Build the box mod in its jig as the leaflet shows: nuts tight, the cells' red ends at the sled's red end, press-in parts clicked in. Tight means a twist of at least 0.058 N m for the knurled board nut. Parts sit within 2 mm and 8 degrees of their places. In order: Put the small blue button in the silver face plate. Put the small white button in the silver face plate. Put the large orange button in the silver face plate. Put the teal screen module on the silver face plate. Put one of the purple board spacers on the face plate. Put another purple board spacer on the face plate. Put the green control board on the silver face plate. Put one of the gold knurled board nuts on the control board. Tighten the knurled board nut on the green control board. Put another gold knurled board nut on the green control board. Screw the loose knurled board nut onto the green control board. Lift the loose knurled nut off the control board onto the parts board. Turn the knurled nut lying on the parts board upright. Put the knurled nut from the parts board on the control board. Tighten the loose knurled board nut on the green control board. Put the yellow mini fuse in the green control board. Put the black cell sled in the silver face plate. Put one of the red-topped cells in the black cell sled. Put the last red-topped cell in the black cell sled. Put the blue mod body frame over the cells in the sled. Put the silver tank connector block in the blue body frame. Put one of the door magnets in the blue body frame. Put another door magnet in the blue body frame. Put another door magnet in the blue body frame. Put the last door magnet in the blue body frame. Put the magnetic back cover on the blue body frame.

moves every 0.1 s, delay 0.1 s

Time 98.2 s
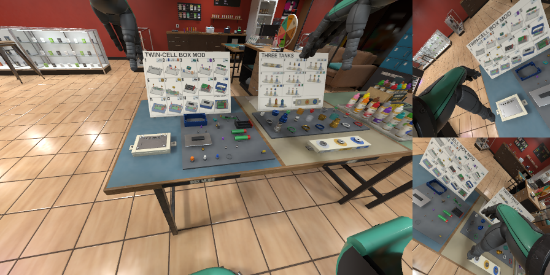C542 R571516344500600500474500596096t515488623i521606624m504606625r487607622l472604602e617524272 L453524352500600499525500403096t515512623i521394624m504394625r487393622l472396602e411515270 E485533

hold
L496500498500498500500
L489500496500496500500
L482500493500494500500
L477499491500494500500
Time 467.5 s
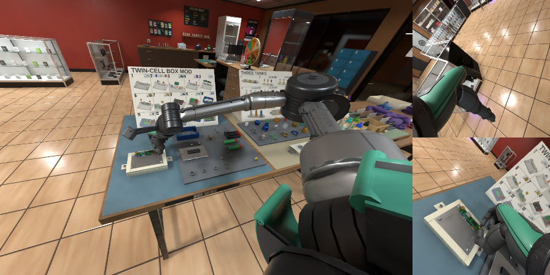C536 R460588347496600503438495578003t518534605i518560607m506544572r490541565l478540558e561521330 L365524246500600499595500470096t515512623i521394624m504394625r487393622l472396602e391525169 E460530

Rt492500500i508498500
Rt490502500i508496500
Rt494503500i505496500
Rt498505500i500495500
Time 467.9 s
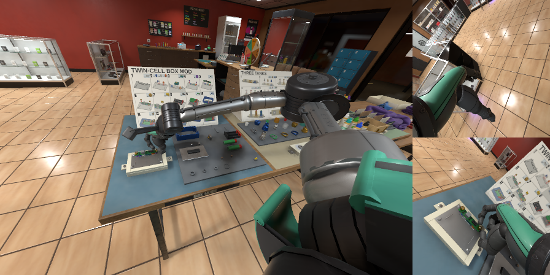C536 R460588347496600503438495578000t508535605i527557608m506544572r490541565l478540558e561521330 L365524246500600499595500470096t515512623i521394624m504394625r487393622l472396602e391525169 E460530

Rt503506500i497494499
Rt505506499i496493498
Rt505503499i497496498
hold
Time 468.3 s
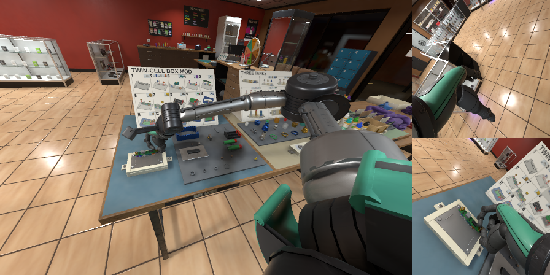C536 R460588347496600504438494578000t510539606i525553608m506544572r490541565l478540558e562521330 L366524246500600499595500470096t515512623i521394624m504394625r487393622l472396602e391525169 E460530

Rt505502499i497497498
Rt505503498i496497497
Rt506503498
Rt506503497i497496497
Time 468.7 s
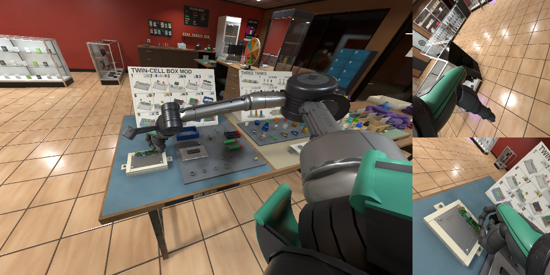C536 R460588347496600503438494578000t513537606i522555608m506544572r490541565l478540558e561521330 L366524246500600499595500470096t515512623i521394624m504394625r487393622l472396602e391525169 E460530

Rt506504498i498496498
Ri498496498
hold
Rt502499500i499501500
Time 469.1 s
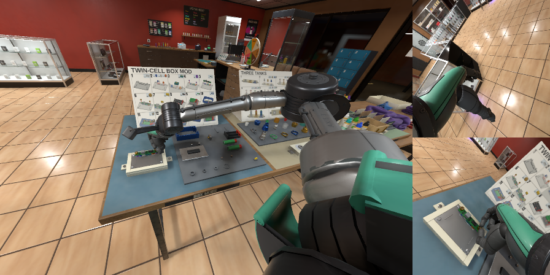C536 R460588347496600503438495578000t516536606i519556608m506544572r490541565l478540558e562521330 L366524246500600499595500470096t515512623i521394624m504394625r487393622l472396602e391525169 E460530

Rt502498499i499504500
Rt502497499i500505500
Rt498498500i503503500
Rt493499500i507500500
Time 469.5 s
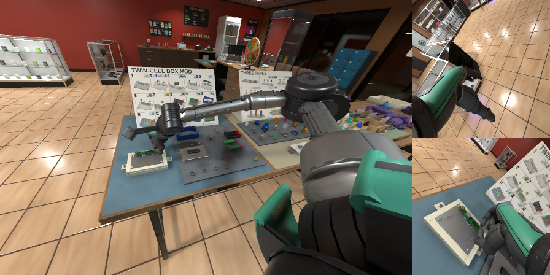C536 R460588347496600503438495578003t518534605i519560608m506544572r490541565l478540558e562521330 L365524246500600499595500470096t515512623i521394624m504394625r487393622l472396602e391525169 E460530

Rt490501500i509497500
Rt491503500i506496500
Rt496504500i501495499
Rt502506499i498494498
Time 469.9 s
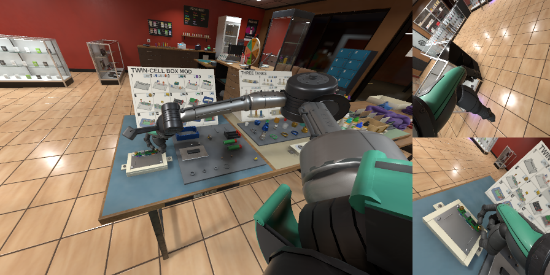C536 R460588348496600503438495578000t507536606i528557608m506544572r490541565l478540558e562521330 L366524246500600499595500470096t515512623i521394624m504394625r487393622l472396602e391525169 E460530

Rt505506499i495492498
Rt505504499
Ri497496499
Rt505502499i498497498
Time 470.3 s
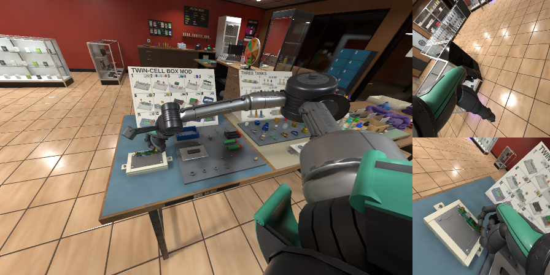C536 R460588347496600504438494578000t510539606i525553609m506544572r490541565l478540558e562521330 L366524246500600499595500470096t515512623i521394624m504394625r487393622l472396602e391525169 E460530

Ri497497497
Rt506502498
Rt506502498i496497497
Rt507503498
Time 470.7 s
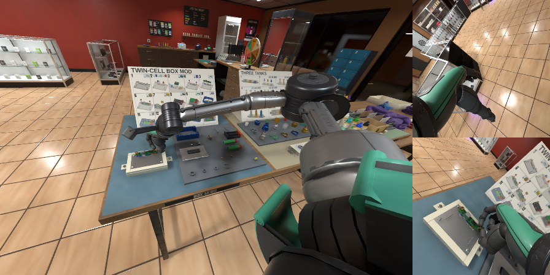C536 R460588347496600503438495578000t512538606i523555608m506544572r490541565l478540558e561521330 L366524246500600499595500470096t515512623i521394624m504394625r487393622l472396602e391525169 E460530

hold
Rt505504498i499496498
Rt503499500i499500500
Rt503498499i499503500
